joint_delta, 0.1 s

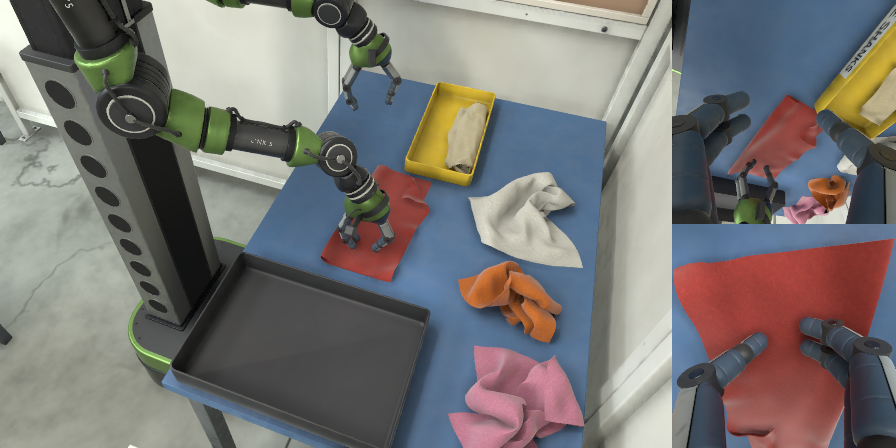R joints -29 3 66 -31 -38 -131, 474 -42 18, 0 0 -100, -100 1 0, 29, tips 0 -24 145, 12 22 147, -12 22 147. L joints 7 -26 115 -10 -46 -155, 379 254 152, 11 -10 -99, 90 43 5, 60, tips 0 39 145, 12 -39 147, -12 -38 147. Torso joints 825. Base. Camera 678 -722 892, -24 61 -75, 93 37 0

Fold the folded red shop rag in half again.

R497500499493498509501t500500500i500501500m500501500 L500501500499499500501t500499500i500500500m500499500 B500500500
